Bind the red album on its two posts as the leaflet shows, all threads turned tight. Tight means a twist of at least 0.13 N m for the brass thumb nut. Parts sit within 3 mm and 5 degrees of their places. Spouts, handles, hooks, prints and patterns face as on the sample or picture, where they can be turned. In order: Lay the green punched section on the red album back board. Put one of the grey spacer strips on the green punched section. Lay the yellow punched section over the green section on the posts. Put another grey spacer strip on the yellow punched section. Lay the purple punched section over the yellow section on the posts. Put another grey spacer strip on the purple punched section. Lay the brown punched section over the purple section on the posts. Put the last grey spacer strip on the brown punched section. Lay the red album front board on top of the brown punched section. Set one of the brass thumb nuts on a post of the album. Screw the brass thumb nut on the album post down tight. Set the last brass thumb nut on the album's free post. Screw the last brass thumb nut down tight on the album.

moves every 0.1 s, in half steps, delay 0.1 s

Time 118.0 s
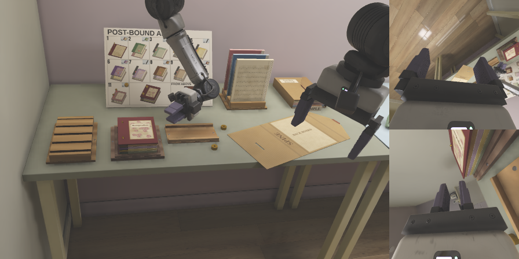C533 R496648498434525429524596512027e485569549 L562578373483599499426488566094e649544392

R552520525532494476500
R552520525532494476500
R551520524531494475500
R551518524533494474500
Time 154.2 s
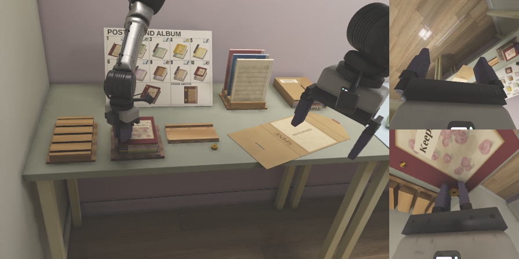C533 R460658478500600500567500426019e476566544 L562578373483599499426488566094e649544392

R502500499500616500500
R502500499500616500500
R502500499500618500500
R502500499500618500500
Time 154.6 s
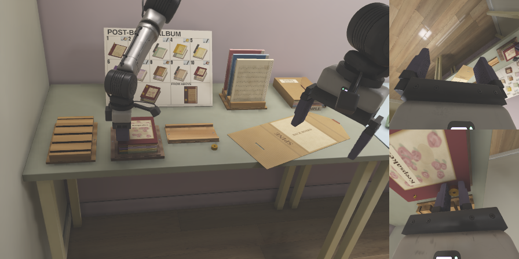C533 R460658478500600500491500400019e489572544 L562578373483599499426488566094e649544392

R502500499500616500500e567528482
R502500499500616500500
R503500498500616500500
R503500498500616500500
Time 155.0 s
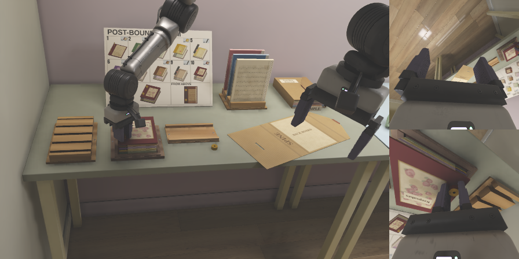C533 R460658478500600500421500438019e503578539 L562578373483599499426488566094e649544392

R503500498500618500500e567518456
R503500498500618500500
R503500498500610500500
R503500498500572500500
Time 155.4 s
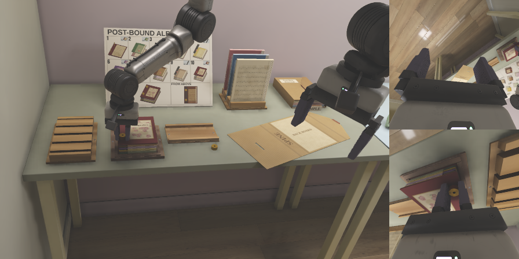C533 R460658479500600500401500515019e516581530 L562578373483599499426488566094e649544392

R503500498500530500500
hold
hold
R502500499500518500500
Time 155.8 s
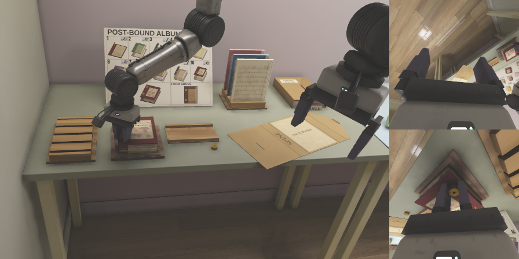C533 R460658478500600500407500536019e519581528 L562578373483599499426488566094e649544392

R503500498500534500500e527504465
R503500498500528500500
hold
hold
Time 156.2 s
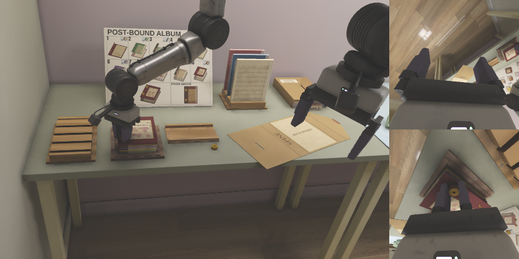C533 R460658479500600500413500550019e522582524 L562578373483599499426488566094e649544392

R501500497500508500500e510500482
R502500496500514500510e515500476
R502500496500510500508
R502500496500504500500
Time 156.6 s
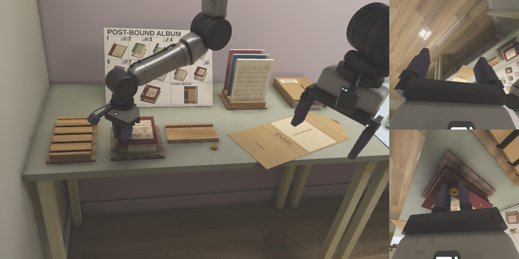C533 R460658479500600500416500555020e524582521 L562578373483599499426488566094e649544392

hold
hold
hold
hold
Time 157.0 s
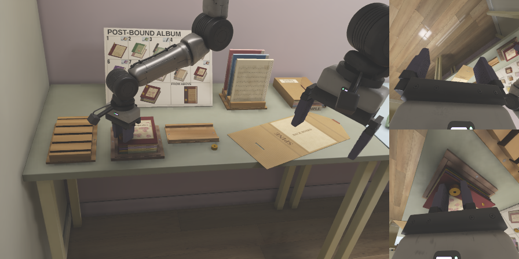C533 R461658479500600500417500556027e524582520 L562578373483599499426488566094e649544392

R499500498
hold
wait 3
R500500500500460500500
R500500500500422500500
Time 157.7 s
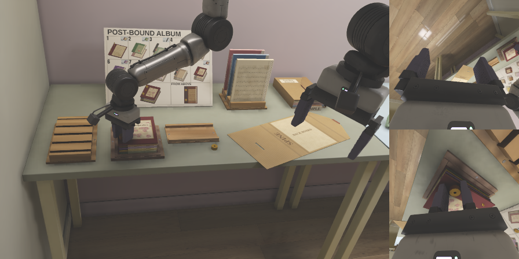C533 R461658478500600500416500555027e523582522 L562578373483599499426488566094e649544392

R498500504500400500500
R498500501500398500500
R500500500500400500500e446490552
R501500502500400500500
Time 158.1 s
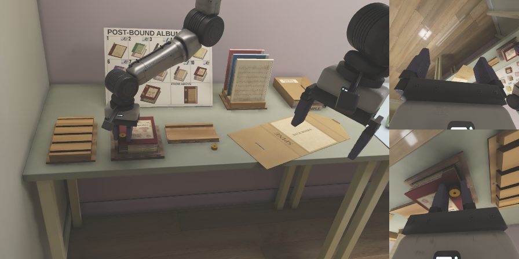C533 R460658478500600500400500497027e517581529 L562578373483599499426488566094e649544392

R501500502499400498500
R500500500499400498500
R499498498500400500500
R498498501500400500489
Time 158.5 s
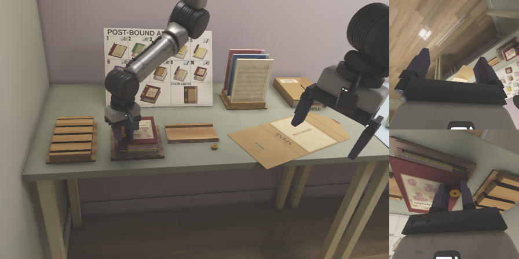C533 R461658478500600500432500426027e502577540 L562578373483599499426488566094e649544392

R500500500500400500500e434476527
R500500500500406500500
R498500501500440500500
R500500500501476497500
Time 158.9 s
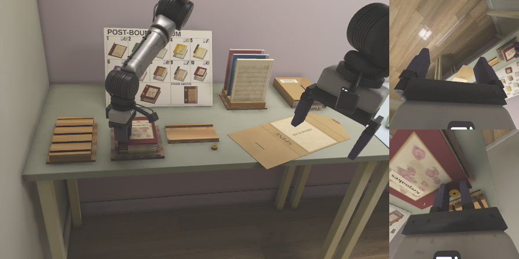C533 R461658478499600500493500400020e491573544 L562578373483599499426488566094e649544392

hold
R500500500500500500496
hold
hold
R500500500500542500504
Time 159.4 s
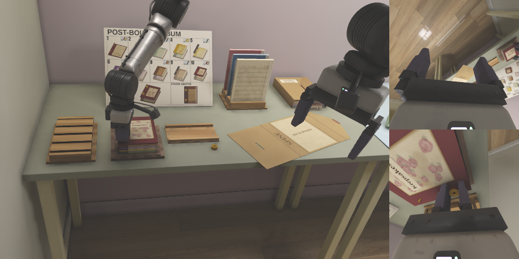C533 R460658478500600500497500400020e491573544 L562578373483599499426488566094e649544392

R500500500500584500500
R502500499500606500500
R502500499500608500500
R500500500500610500500
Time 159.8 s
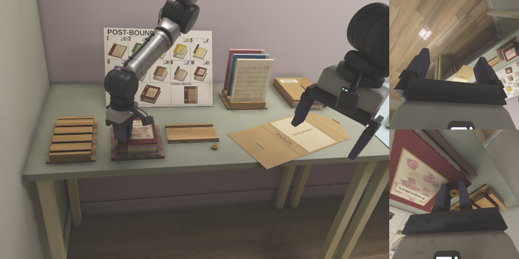C533 R461658478501600500438500421020e502577540 L562578373483599499426488566094e649544392

R500500500501608502500e561518465
R501500502501608502500
R501500502501608502500
R503500501500608500500
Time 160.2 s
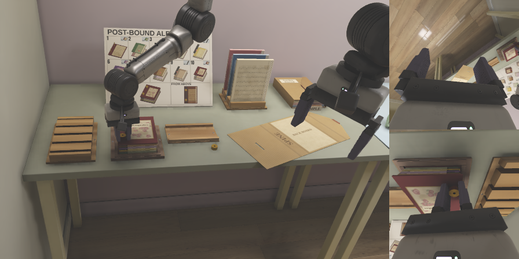C533 R460658478500600500401500485020e514581531 L562578373483599499426488566094e649544392

R503500501500600500500e548508449
R504500502502568499500
R504502502502528499500
hold
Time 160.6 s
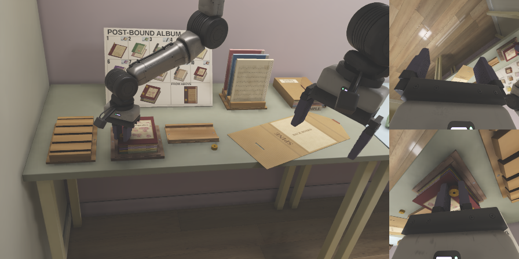C533 R460658478500600500405500531019e521582525 L562578373483599499426488566094e649544392

hold
R503500501500518500500
R503500501500534500500
R503502498500528500500
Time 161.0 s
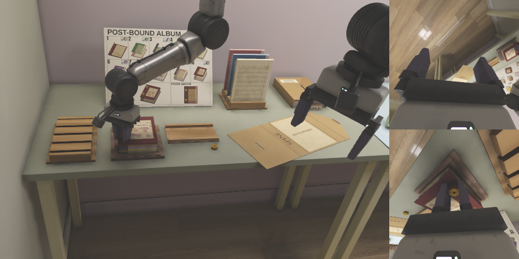C533 R460658478500600500408500538019e521582524 L562578373483599499426488566094e649544392

R503502498500514500500
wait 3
R503502498500502500510
R503502498500502500508
hold
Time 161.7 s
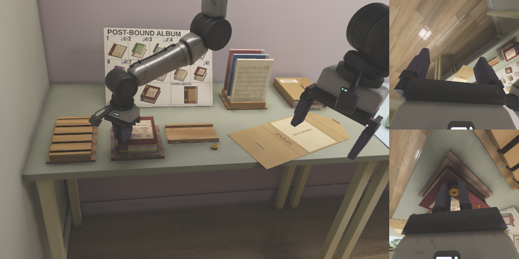C533 R460658478500600500412500547019e523582522 L562578373483599499426488566094e649544392

hold
hold
hold
hold
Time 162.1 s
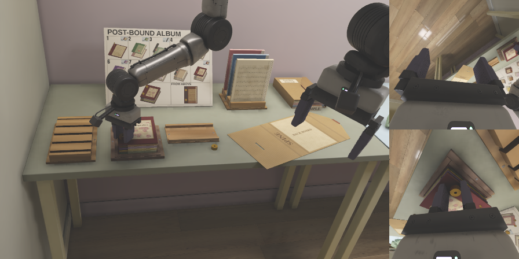C533 R461658478500600500412500548027e524582521 L562578373483599499426488566094e649544392

hold
R498498501500456500500
R498498501500412500500e457496552
R498500504500388500500
R500500500499388498500
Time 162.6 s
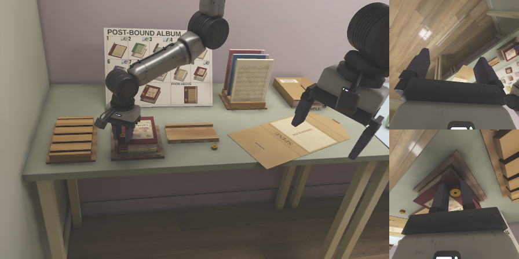C533 R460658478499600500401499511027e517581529 L562578373483599499426488566094e649544392

R502500499499388498500e436486552
R500500500500386500500
R499500503500386500500
R500500500499388498500
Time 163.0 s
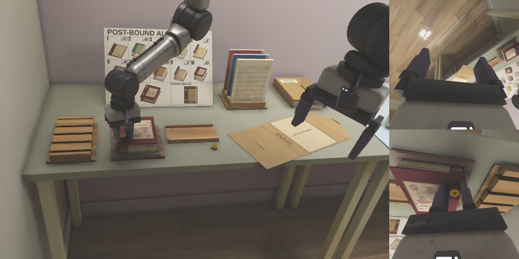C533 R460658478499600500423500436027e504578539 L562578373483599499426488566094e649544392

R499500498499388498500
R498500501500388500500
R500500500500388500500e427472519
R500498500500388500500
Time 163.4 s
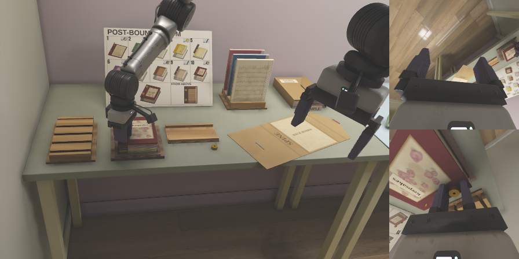C533 R461658478500600500483500401027e494574543 L562578373483599499426488566094e649544392

R497498499500388500500
R500500500501388497500
R500500500501388497500
R500498500500388500500
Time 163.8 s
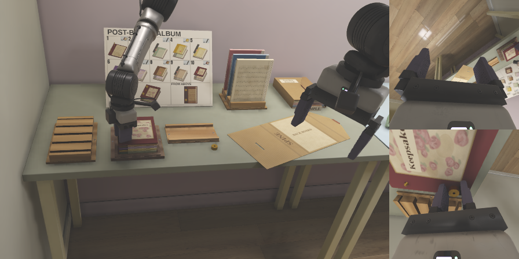C533 R461658478500600500558500419027e480568545 L562578373483599499426488566094e649544392

R500498500500388500500
R500500500500388500489
R497500499499388498500
R500500500499396498500
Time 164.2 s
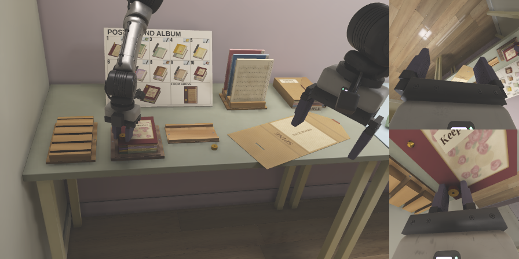C533 R461658478500600500600500495026e467561542 L562578373483599499426488566094e649544392

R500500500500432500500
R502500499500472500500
hold
hold
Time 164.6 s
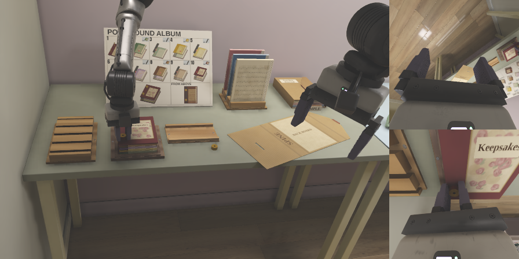C533 R460658478500600500594500534019e464559541 L562578373483599499426488566094e649544392

hold
hold
R502500499500542500504
R502500499500584500500
R502500499500608500500
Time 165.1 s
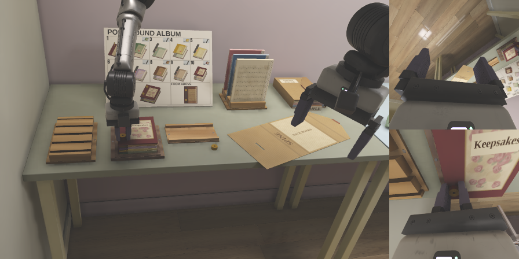C533 R460658478500600500600500508020e467561542 L562578373483599499426488566094e649544392

R501500502500610500500
R502500503500612500500
R503500501500612500500
R503500501502612499500
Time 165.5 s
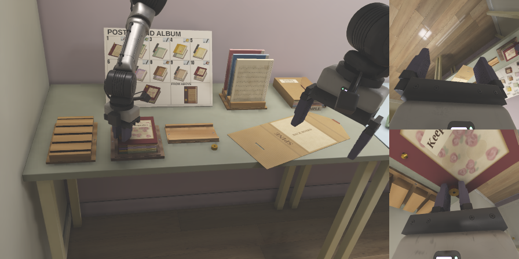C533 R460658478500600500578500437020e476566545 L562578373483599499426488566094e649544392

R502500499502612499500
R502500499500612500500
R502500499498614501500
R502502499498612501500
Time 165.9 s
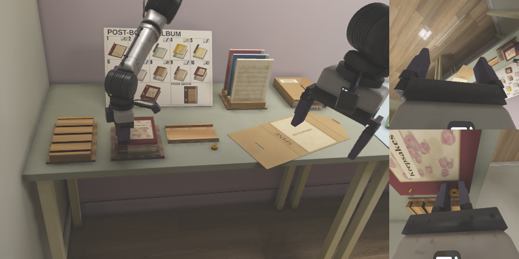C533 R460658478500600500513500401020e488572544 L562578373483599499426488566094e649544392

R502502499500612500500
R500502500500612500500e564524477
R500502500500612500500
R498502501500612500500
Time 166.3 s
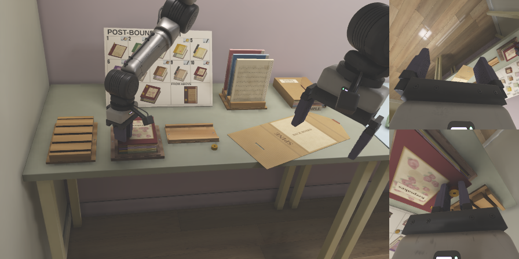C533 R460658478500600500440500420020e501577540 L562578373483599499426488566094e649544392

R500502500500612500500
R501502502500610500500e561518458
R503502501500612500500
R501502502501610502500
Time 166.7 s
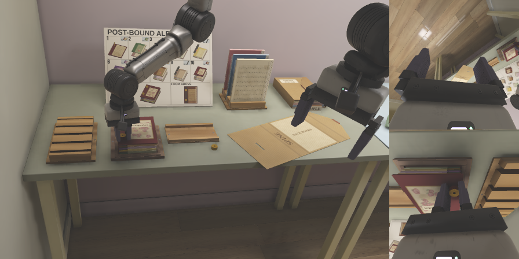C533 R460658478500600499401500484020e514581532 L562578373483599499426488566094e649544392

R503502501503604501500e550508448
R503502501502570499500
hold
R504502499500506500500
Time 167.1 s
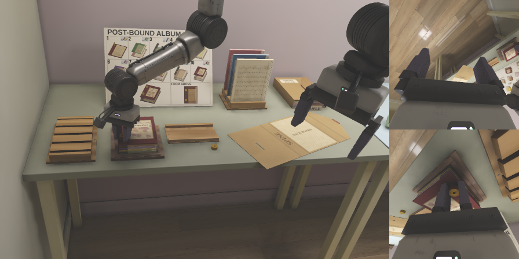C533 R460658478500600500405500532019e521582525 L562578373483599499426488566094e649544392

hold
R504502499500504500500
R504500499500520500500
R504500499500532500500
R504502499500526500500
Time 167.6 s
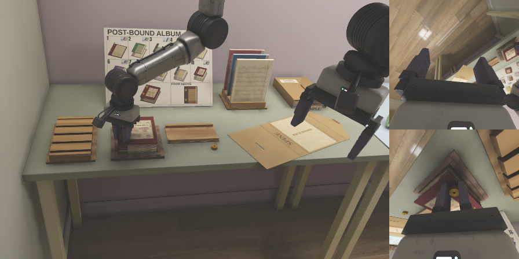C533 R460658478500600500407500537019e521582524 L562578373483599499426488566094e649544392

hold
hold
R503502498499502498510
hold
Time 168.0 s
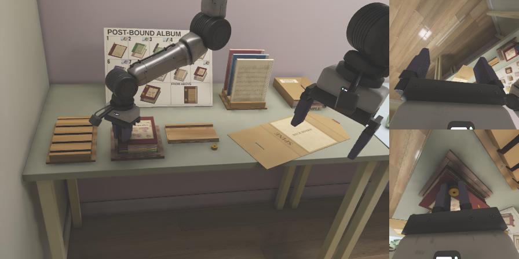C533 R460658478499600500412500547019e523582522 L562578373483599499426488566094e649544392

hold
hold
R497498499
hold
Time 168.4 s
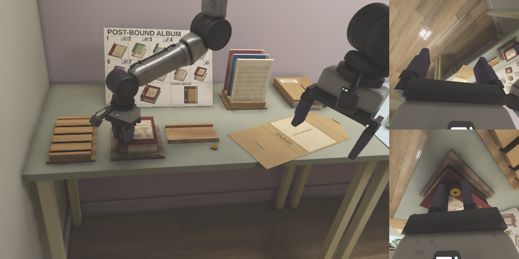C533 R461658478500600500412500548029e523582522 L562578373483599499426488566094e649544392

hold
hold
R500488500500492500500
R503476501500482500504
R517472503500472500500
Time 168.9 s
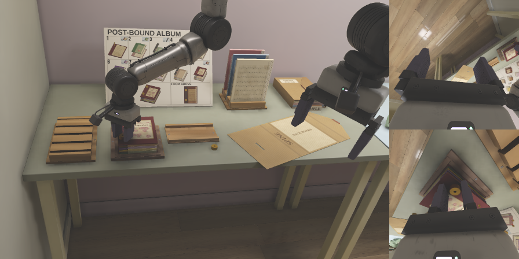C533 R461656478500600500409500542029e523582523 L562578373483599499426488566094e649544392

R535474506500464500500
R559482509500460500500e529492548
R573488512500460500500e537490552
R581494514500460500500e541488552
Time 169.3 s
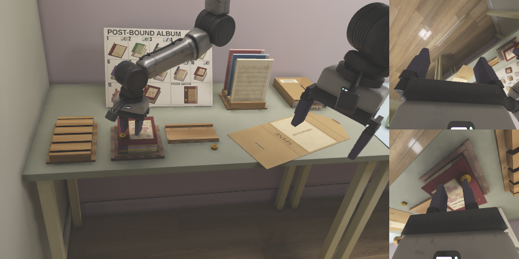C533 R471651480500600500401500517033e529580532 L562578373483599499426488566094e649544392

R583496513500460500500e540486550
R583500513500458500500
R581502514500458500500
R581506514500460500500
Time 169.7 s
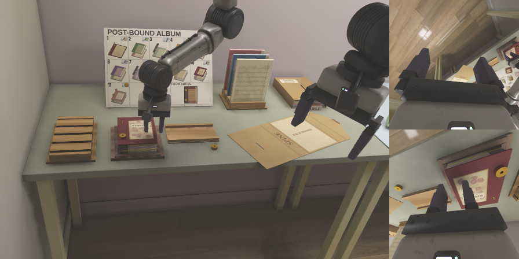C533 R486651482500600500400500491033e535578540 L562578373483599499426488566094e649544392

R581508514502460499500
R580512512502458499500
R580514512500458500500e514484539
R581520514499460498500
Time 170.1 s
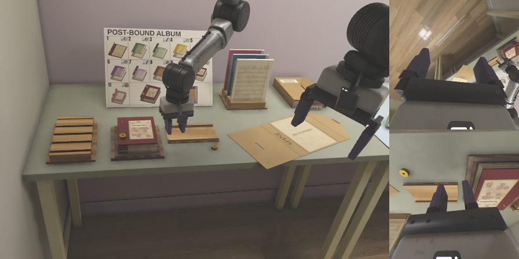C533 R502653485500600500407500463033e541575548 L562578373483599499426488566094e649544392

R579522515499460498500
R580526512500460500500
R581528514500460500500
R581530514500460500500
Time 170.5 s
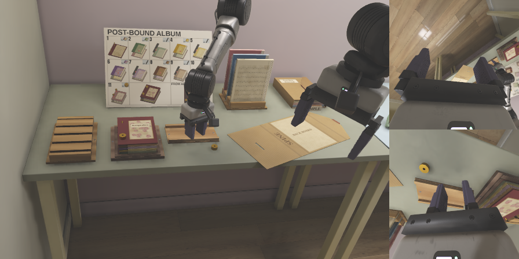C533 R519658488499600500422500438033e544572554 L562578373483599499426488566094e649544392

R575528513500462500500e500494512
R561524510500468500500
R543516508500476500500
R524508504
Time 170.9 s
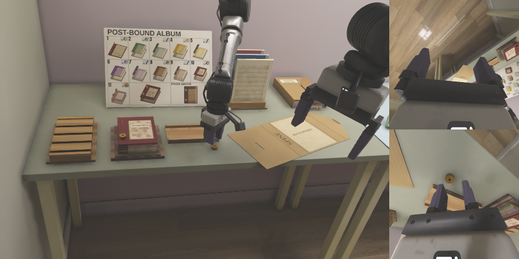C533 R534663490499600500441500419033e545570556 L562578373483599499426488566094e649544392

hold
hold
hold
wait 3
R498516501
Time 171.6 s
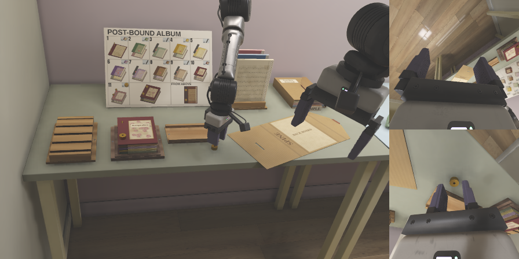C533 R535664490499600500442500419033e545570556 L562578373483599499426488566094e649544392

R497532502
R498534501499498498500
R500524500
R499518503
